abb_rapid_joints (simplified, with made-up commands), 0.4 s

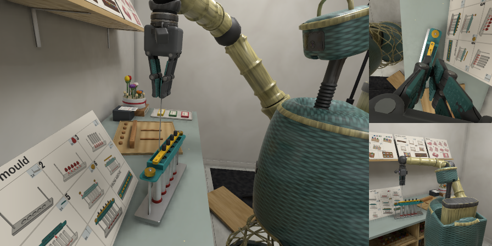R joints 138 1 87 85 138 92 -11, 497 279 372, 0 -1 -100, 100 8 0, 7. Torso joints 407. Base. Camera 282 745 474, 28 -89 -35, -94 -33 8
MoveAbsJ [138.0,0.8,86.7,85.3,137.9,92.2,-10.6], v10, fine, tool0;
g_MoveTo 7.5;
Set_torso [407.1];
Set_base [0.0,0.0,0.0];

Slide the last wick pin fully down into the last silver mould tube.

MoveAbsJ [137.4,1.0,86.2,86.7,137.3,90.9,-10.1], v40, fine, tool0;
g_MoveTo 0.0;
Set_base [0.0,0.1,0.0];
